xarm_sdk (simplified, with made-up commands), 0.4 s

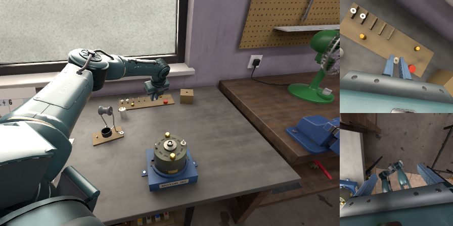R 351 -261 233, 1 0 -100, -37 -93 0, 110. L 620 490 51, 19 38 -90, 90 -43 1, 15. Base. Camera 101 48 473, 66 44 -61, 55 -83 0
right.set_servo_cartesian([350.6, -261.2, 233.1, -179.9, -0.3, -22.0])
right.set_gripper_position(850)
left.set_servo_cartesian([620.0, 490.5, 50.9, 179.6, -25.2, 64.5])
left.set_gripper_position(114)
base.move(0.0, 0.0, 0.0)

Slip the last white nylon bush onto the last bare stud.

right.set_servo_cartesian([351.0, -261.0, 233.0, -179.9, -0.3, -22.0])
left.set_servo_cartesian([549.7, 429.9, 69.2, 179.9, -24.6, 73.9])
left.set_gripper_position(0)
base.move(0.0, -0.1, 0.0)
